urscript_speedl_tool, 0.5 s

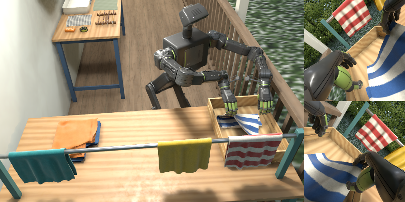R 447 1165 1209, 6 96 -28, 23 -29 -93, 52, tips 15 13 124, 21 80 125, 4 80 125, -13 80 122, -28 82 109. L 628 1170 1219, -4 96 -28, 11 28 95, 51, tips 15 -13 124, 21 -80 125, 4 -80 126, -12 -80 122, -28 -81 109. Base. Camera 2119, -2 66 75, 100 3 0

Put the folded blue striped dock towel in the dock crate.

speedl(in_tool([-0.005, 0.010, 0.008, 0.00, 0.00, 0.00]), a=5) # right
rq_move(158) # right
set_thumb([0.000, 0.011, 0.000]) # right
set_index([0.000, -0.017, -0.001]) # right
set_middle([0.000, -0.015, 0.000]) # right
set_ring([0.000, -0.018, 0.000]) # right
set_little([0.000, -0.016, 0.000]) # right
speedl(in_tool([0.011, -0.067, 0.046, -0.16, 0.05, 0.09]), a=5) # left
rq_move(146) # left
set_thumb([0.000, -0.003, -0.001]) # left
set_index([0.000, 0.002, -0.001]) # left
set_middle([0.000, 0.003, -0.001]) # left
set_ring([0.000, 0.000, 0.000]) # left
set_little([0.000, 0.000, 0.000]) # left
set_base([0.000, 0.000, 0.000])
